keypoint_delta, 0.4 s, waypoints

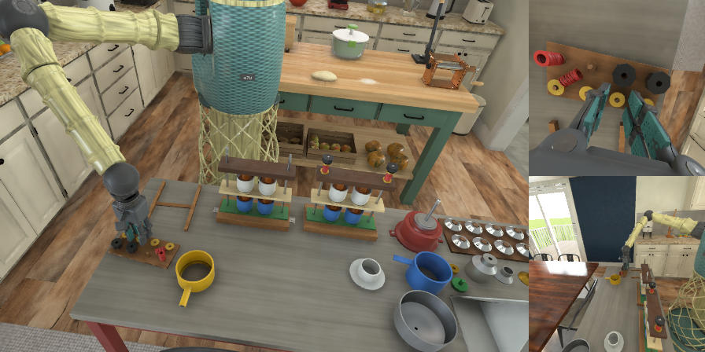R -334 793 601, 0 100 0, -95 0 32, 33. Camera 1674, 5 66 75, 100 -7 0

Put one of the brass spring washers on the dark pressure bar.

R500509501501499499501499499
